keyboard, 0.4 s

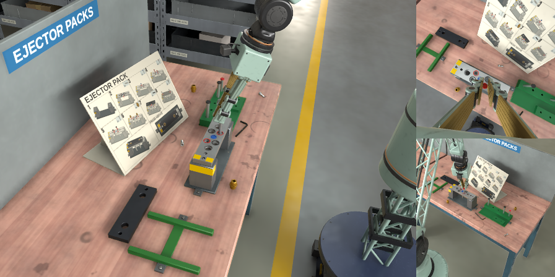R 76 634 912, -32 95 -2, -5 0 100, 14. Camera 821, 4 63 78, 100 -6 0

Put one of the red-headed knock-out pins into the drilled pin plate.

> f39 x14
